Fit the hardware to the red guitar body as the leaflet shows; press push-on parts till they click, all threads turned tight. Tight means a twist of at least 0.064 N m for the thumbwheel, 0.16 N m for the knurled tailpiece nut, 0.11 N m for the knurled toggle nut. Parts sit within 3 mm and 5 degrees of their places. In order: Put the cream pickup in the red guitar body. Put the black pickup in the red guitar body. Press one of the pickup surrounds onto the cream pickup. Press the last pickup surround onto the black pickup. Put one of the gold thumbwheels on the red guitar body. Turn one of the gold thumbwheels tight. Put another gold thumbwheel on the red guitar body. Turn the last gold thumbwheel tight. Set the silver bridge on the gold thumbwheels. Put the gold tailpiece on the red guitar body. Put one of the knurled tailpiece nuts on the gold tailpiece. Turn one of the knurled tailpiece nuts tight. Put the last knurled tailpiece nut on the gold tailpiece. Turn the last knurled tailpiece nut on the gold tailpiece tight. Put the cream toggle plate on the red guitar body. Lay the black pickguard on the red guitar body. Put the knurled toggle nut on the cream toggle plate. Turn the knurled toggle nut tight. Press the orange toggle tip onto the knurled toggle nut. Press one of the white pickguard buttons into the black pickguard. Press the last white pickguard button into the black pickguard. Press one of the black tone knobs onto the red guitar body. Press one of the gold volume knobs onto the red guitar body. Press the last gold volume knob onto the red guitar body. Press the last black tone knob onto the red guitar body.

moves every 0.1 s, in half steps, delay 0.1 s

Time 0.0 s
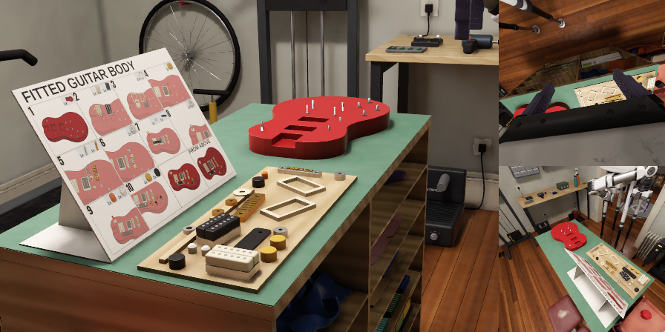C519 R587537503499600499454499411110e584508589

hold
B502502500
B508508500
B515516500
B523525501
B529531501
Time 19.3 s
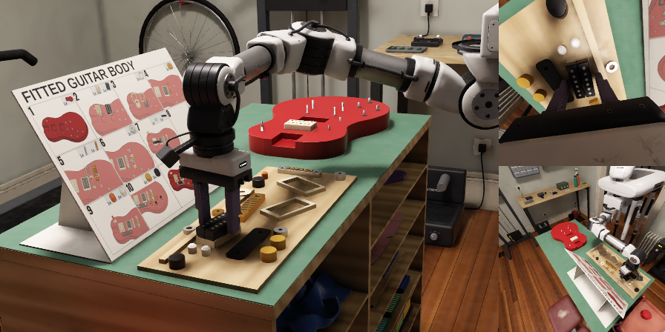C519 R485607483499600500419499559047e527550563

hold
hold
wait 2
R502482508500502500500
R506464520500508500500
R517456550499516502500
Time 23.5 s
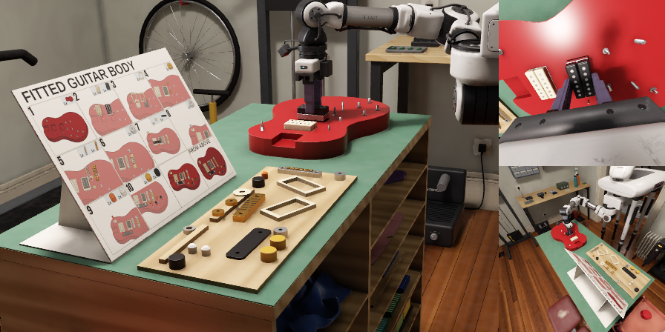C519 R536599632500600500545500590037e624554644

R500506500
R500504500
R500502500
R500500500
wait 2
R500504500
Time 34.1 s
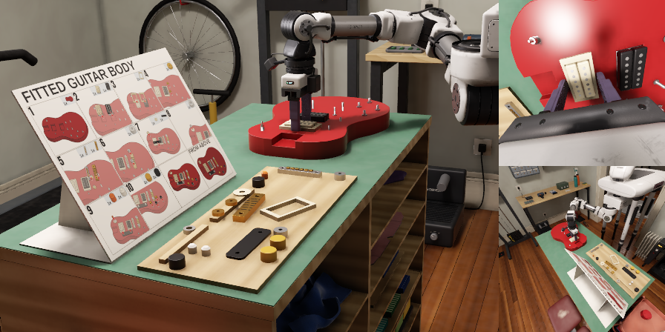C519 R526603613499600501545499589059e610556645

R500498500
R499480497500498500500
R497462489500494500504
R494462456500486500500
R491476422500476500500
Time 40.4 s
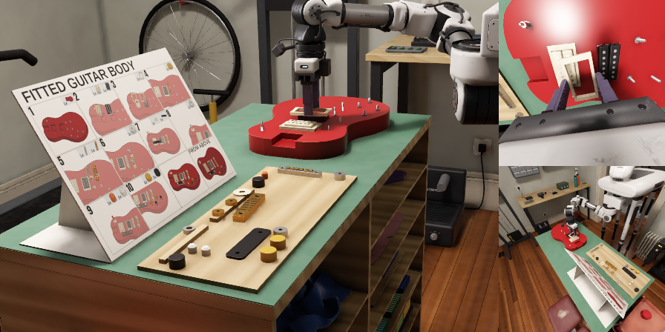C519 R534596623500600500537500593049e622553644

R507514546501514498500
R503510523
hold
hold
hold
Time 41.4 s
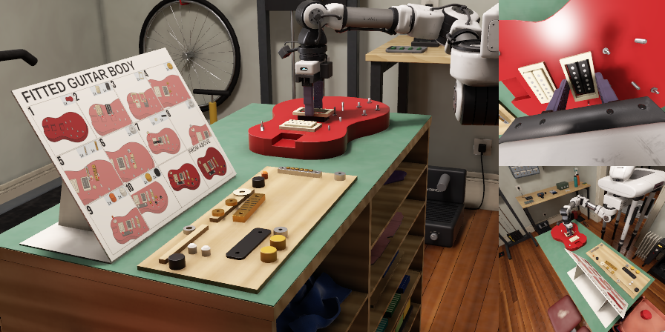C519 R536600632500600500545499589049e624554644

R500506500502500501500
hold
hold
hold
R500506500
R500512500
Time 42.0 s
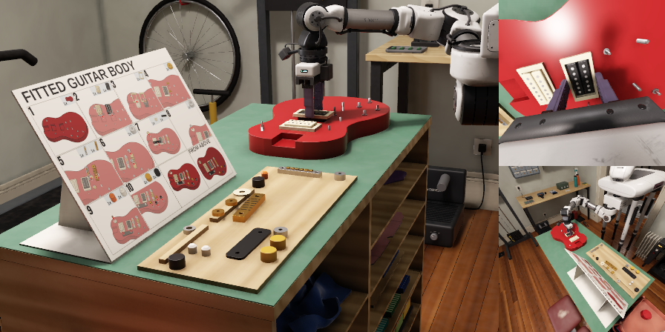C519 R536600632500600501545499589049e624555644

R500516500
R500516500
R500514500
R500518500
hold
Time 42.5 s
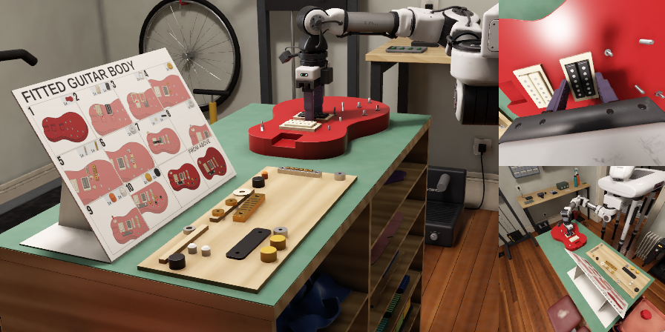C519 R536602632499600502545499589049e625556645

hold
hold
R500510500
R500506500498500499510
R500504500498500499507
hold
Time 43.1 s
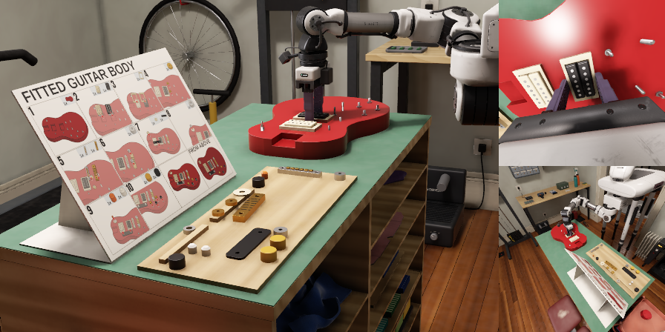C519 R536603632500600501545499589049e624556645

hold
R500498500
R499480497
R496464488500498500476
R483464459500496500500
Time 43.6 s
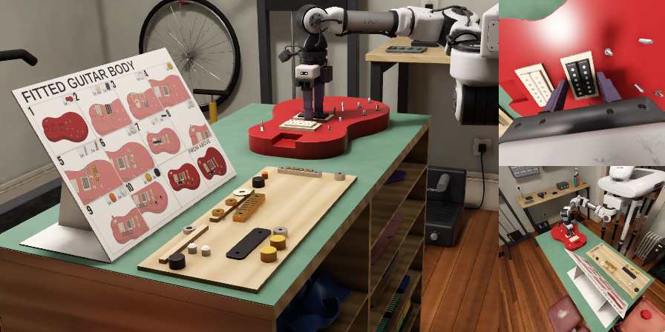C519 R535599631500600501545499590041e624554644

R471476429500496500500
R464488408500494500500
R461494402500494500500
R461496399500494500500
R462498400500494500500
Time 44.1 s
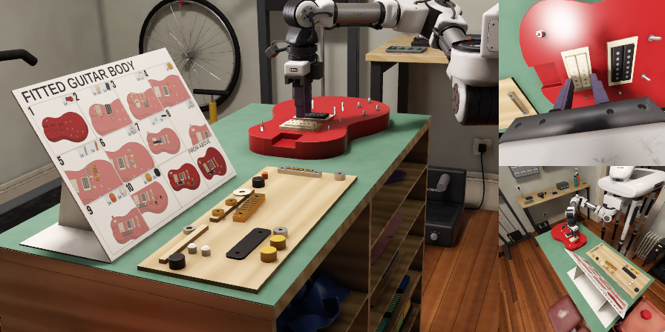C519 R527596611500600501541499591032e613549643

R462502400500494500500
R459504401499494502500
R459504401497494501500e413494478
R459504401498494499500
R459506401500494500500e405510471
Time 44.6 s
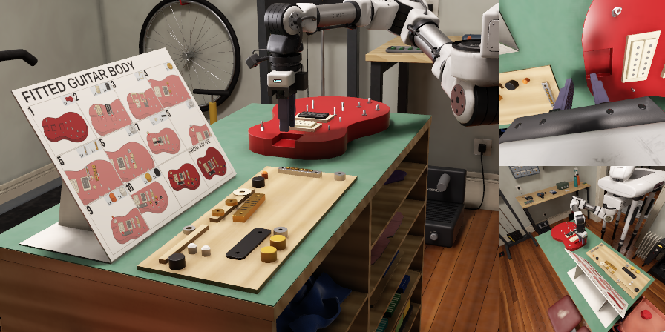C519 R516596584500600501535499594032e591544639

R461506399500492500500e401524466
R462508400499492502500e406516458
R461510402499494502500e414500448
R461510402500494500500e417494440
R459510401500494500500e420498435
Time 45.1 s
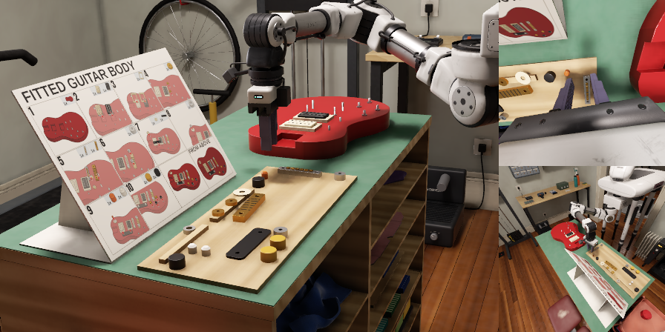C519 R506598558500600501530499596032e566546628

R459510401499494502500
R462512400499494502500
R462514400499494502500
R461516402500494500500
R463518410500494500500
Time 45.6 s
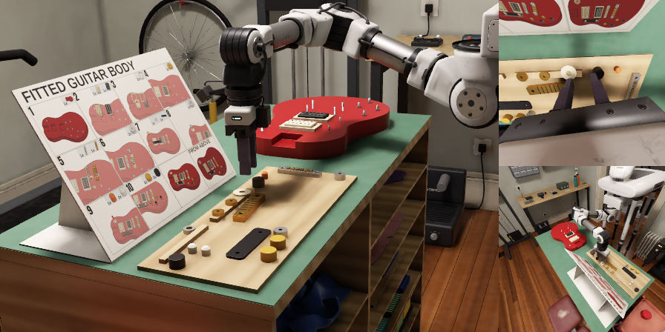C519 R495601531500600500524500597032e546546609

R469518420499494502500
R477520442499496502500
R485518463
R491512483
hold
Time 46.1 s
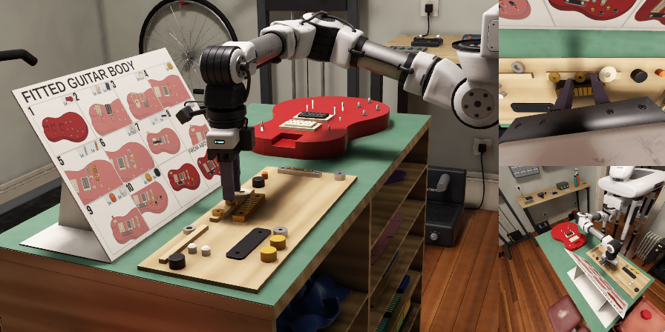C519 R489606515500600500521500598032e535549593

hold
hold
R500508500
R501514498
R500516500
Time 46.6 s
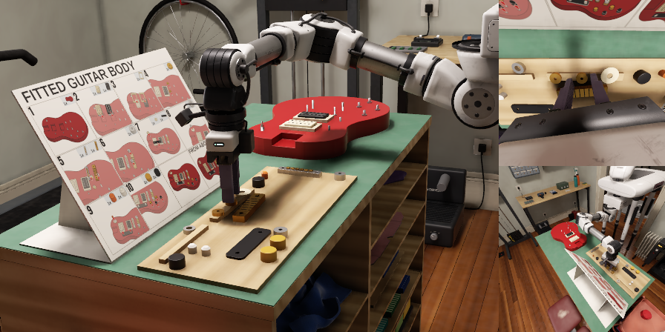C519 R489608515499600500521500598032e535550593

R500512500
R500508500
hold
hold
R500500500499498502480
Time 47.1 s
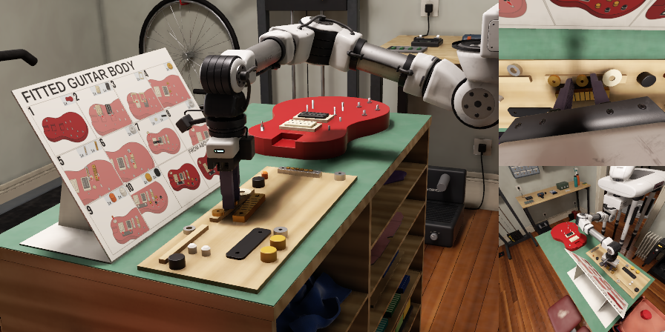C519 R489610515500600500521500598032e534551593

hold
R500500500500500500500
hold
R500500500
hold
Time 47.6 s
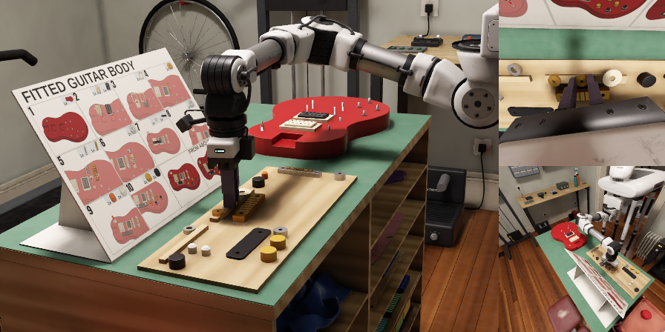C519 R489610515499600500520500598020e535551593

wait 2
R503482507500492500500
R509464517500480500500
R520458540500464500500
R530462563500452500500
R537468578501442498500
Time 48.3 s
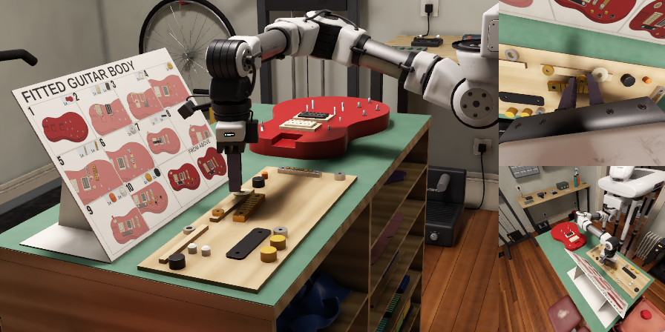C519 R492602523498600500496500600020e539548600

R540474585499438497500e547512577
R542480589499438497500e550520579
R541484590500438500500
R542486589500438500500
R544488590501438498500
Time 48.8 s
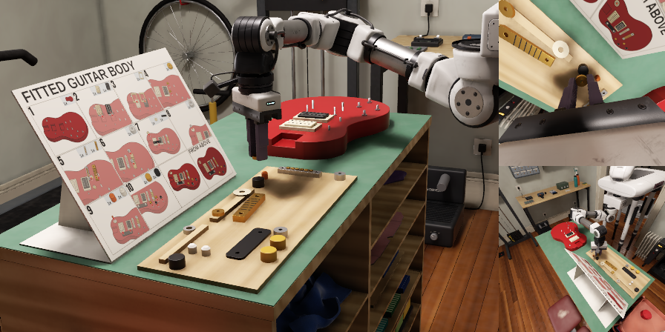C519 R504597546499600500443500582020e554552621

R542490589501438498500
R541492590500438500500e579504559
R543492591500438500500e586496554
R544492590501438498500e592488549
R544494590501436498500e589496542
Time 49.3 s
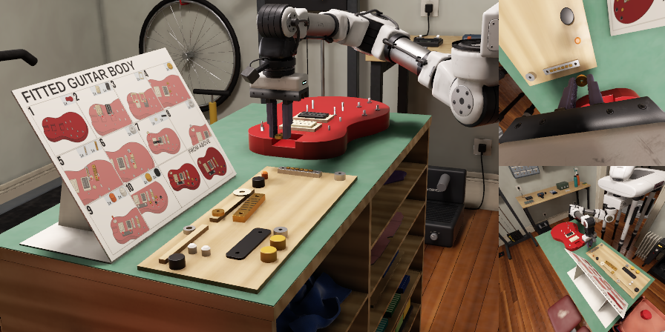C519 R514594567499600500410499543020e570554634

R541494590500436500500e595492536
R542496589500438500500e593502533
R544496590501438498500e595496525
R544498590501438498500e591504520
R543498591500438500500e592500514
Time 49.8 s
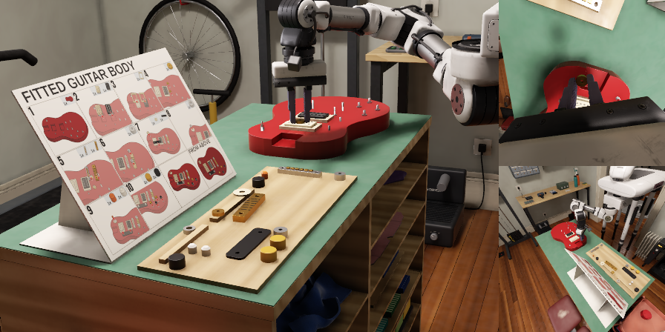C519 R527593593499600500402499482020e600554644

R541498590500436500500e592492506
R541500590502436501500e585498502
R542502589502438501500e583502499
R544502590500438500500e579498494
R544502590501436498500e574490489
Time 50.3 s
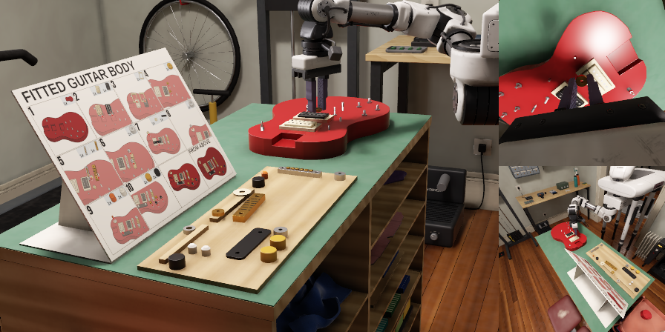C519 R537593615499600500423499436020e619554645

R542504589503438499500e563504492
R538508584502442501500e550526498
R534512575500448500500
R525514555500460500500
R517512534501472498500
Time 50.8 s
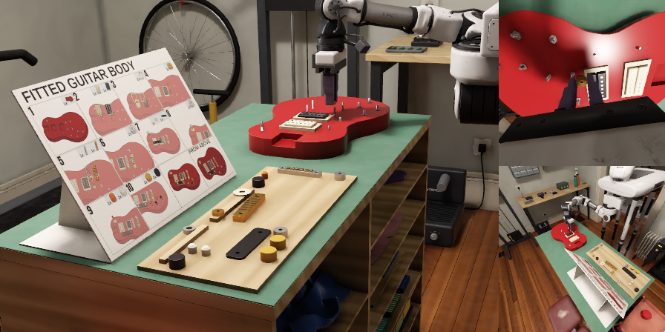C519 R548595637499600500465500406020e635558643

R507508516503486499500
hold
R500500500500500500500
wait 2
R501504498
R501506498
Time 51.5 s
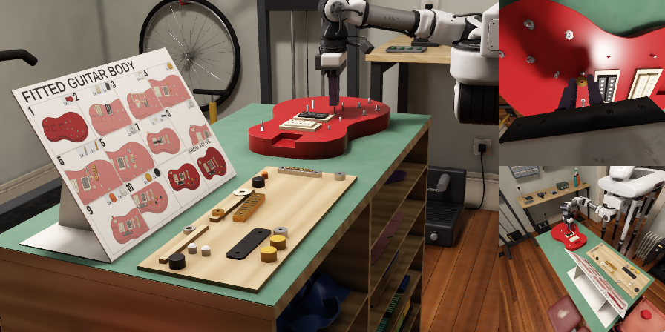C519 R549597640499600501474500403020e637561643

R501506498
R500506500
R500506500
R500506500
R500504500
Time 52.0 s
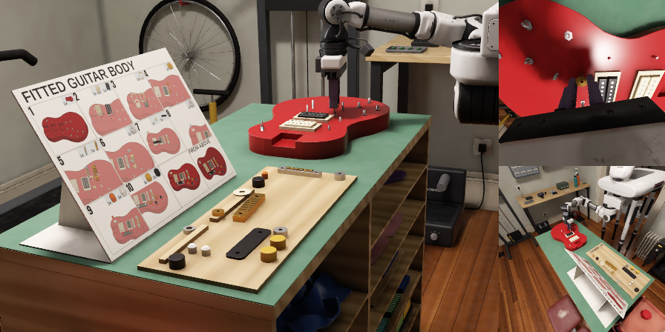C519 R549598639500600500474500403020e637562643

hold
hold
R500504500
R500510500
R500514500
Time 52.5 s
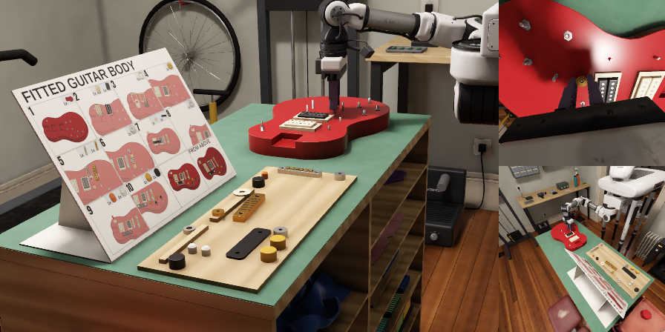C519 R549600639500600501474500403020e637562643

R500514500
R500512500
R500510500
hold
R500504500
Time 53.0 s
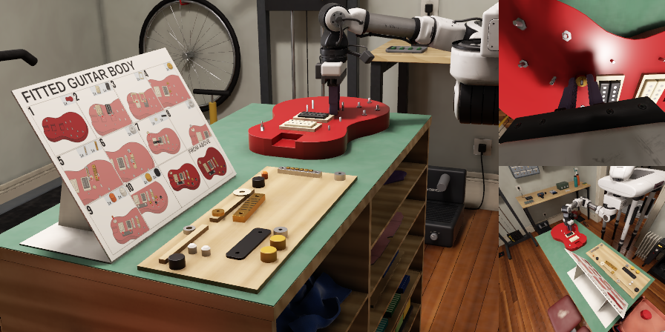C519 R549602640499600501474500404020e638564644

hold
R500504500500500500490
R500504500500506500500
R500504500500542500500
R500504500500582500500
R500504500500602500500
R500504500500606500500
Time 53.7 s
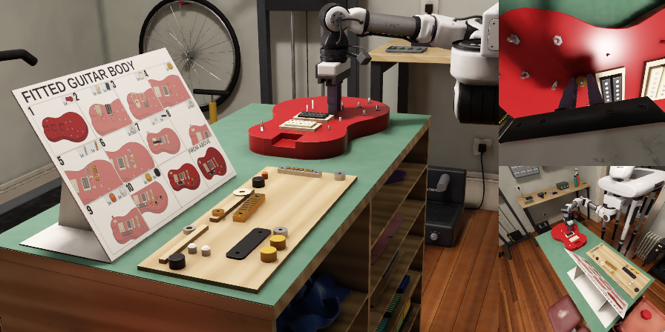C519 R549602640499600501447500415019e638562643

R500504500500608500500e506466490
R500504500500608500500
R500504500499608502500
R498504499499608502500
R498504499498606499500
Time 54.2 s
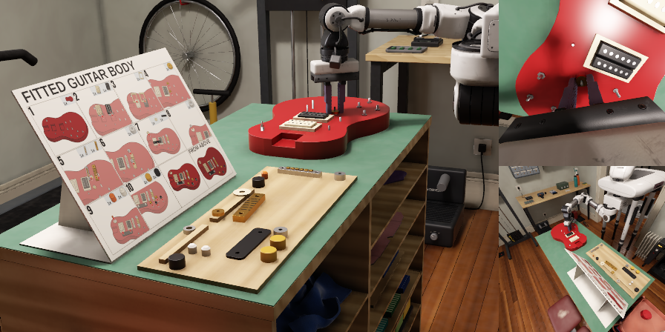C519 R549602640499600501400499496019e640553641

R498504499498606499500
R498504499500608500500e503486495
R498504499500608500500
R498502499500606500500e502502501
R498502499500608500500e501508503
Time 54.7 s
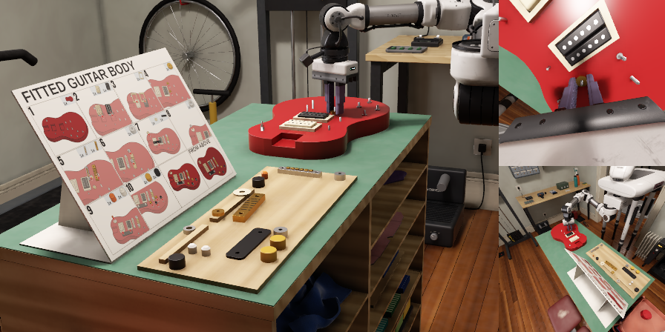C519 R549602639500600501448499586019e640547638

R497502501499608502500e500502500
R497502501500606500500e501504503
R497502501500606500500
R497502501500608500500e501506503
R497502501502608501500e500504500
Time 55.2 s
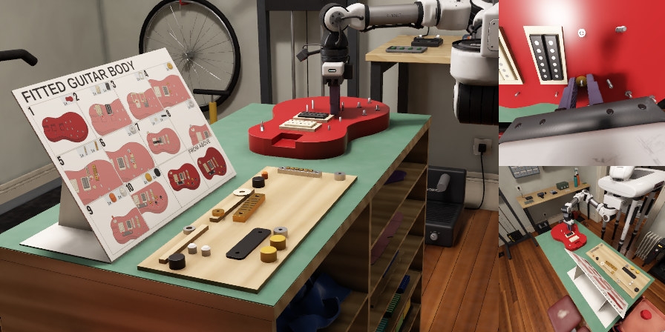C519 R549602639500600500541500591019e640547639

R497502501500608500500e501496498
R497502501500606500500e500500500
R499502502500606500500e501496498
R499502502500608500500e501506503
R499502502500608500500e500500500
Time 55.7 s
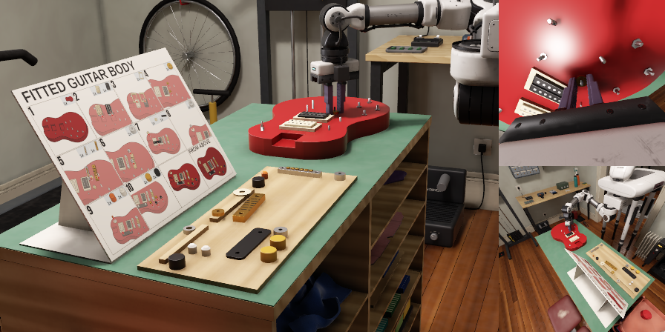C519 R549602639499600500598501517019e640547638

R499502502500608500500e499504502
R499502502500608500500e497502501
R499502502500606500500
R501502503500602500500
R501502503500586500500
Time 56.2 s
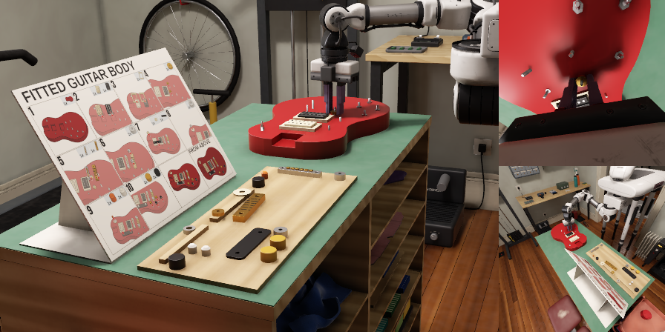C519 R549602639499600501576501436019e640546638

R501502503500564500510e498480492
R502502501500534500507
R502502501500512500500
hold
hold
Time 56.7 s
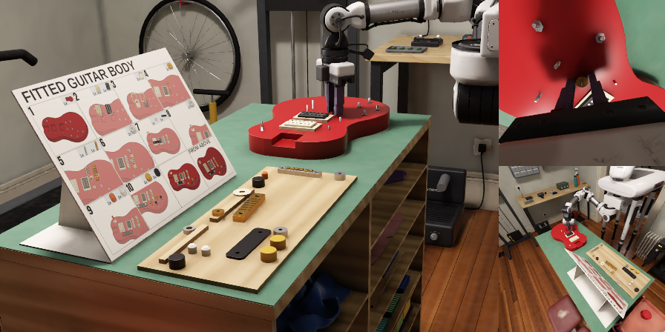C519 R549603639499600501538501408026e640541636

hold
R498500499500454500500
R498500499500410500500
R500500500500390500500
R499500502500390500500e497544517
R500500500501388498500
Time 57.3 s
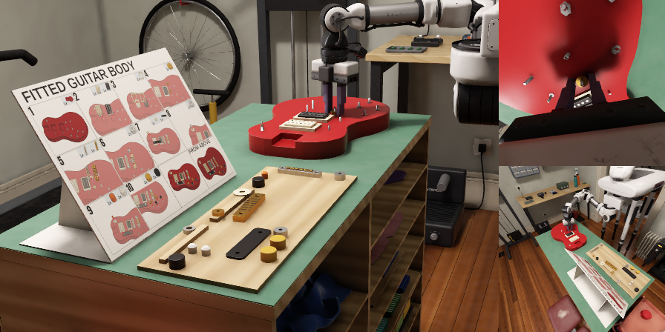C519 R549602639499600500579501439026e640546638

R500500500502388501500
R500500500502388501500
R500500500500390500500
R498500499501390498500
R500500500500388500500
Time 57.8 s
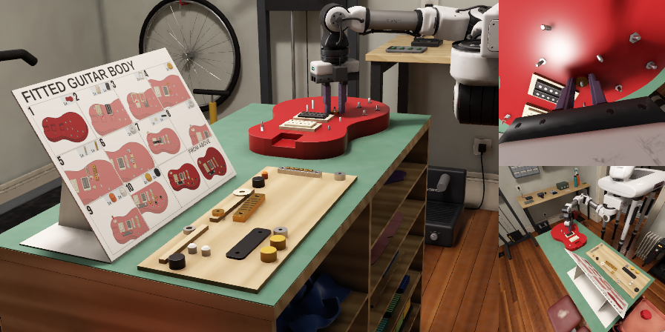C519 R549602639499600500590500544026e639558642

R500500500500388500500e503508502
R500500500500388500500
R500498500502388501500e497502501
R500500500500390500500e504492498
R500500500500390500500
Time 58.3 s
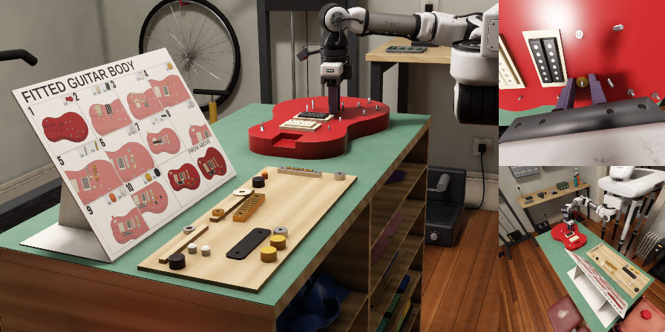C519 R549602639499600501519500598026e638560643

R500500500500388500500e503498499
R500500500500388500500e504492498
R500500500500388500500
R500500500500390500500e502504501
R500500500500390500500e501494498
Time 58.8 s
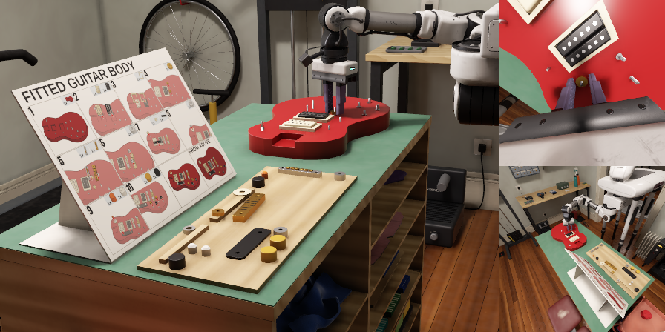C519 R549602639500600501426499568026e638560642

R500498500500388500500
R500500500500388500500e502504501
R500500500500388500500e501492498
R500500500500388500500
R500500500500390500500e501494498
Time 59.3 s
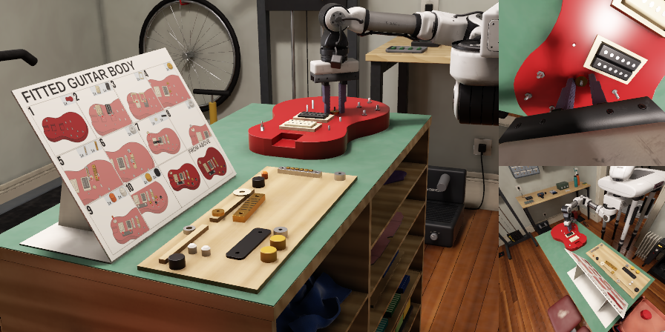C519 R549602639500600501407500463026e638560643

R500500500500394500500e504492498
R500498500500412500500
R500500500500436500500
R499502502500466500500
R500500500
